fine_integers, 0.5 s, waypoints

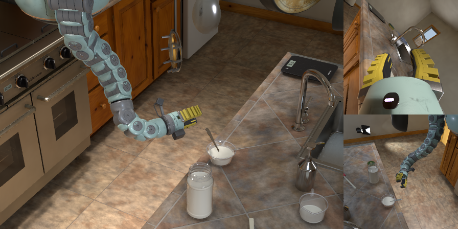R 306 370 175, -25 97 -1, 50 14 86, 41. Camera 1857 -135 1290, -80 22 -56, 27 96 -1
30609,37038,17470,-2700,-18913,-17477,4106

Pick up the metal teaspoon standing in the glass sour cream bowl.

30537,37063,6886,-2707,-18911,-17461,3962
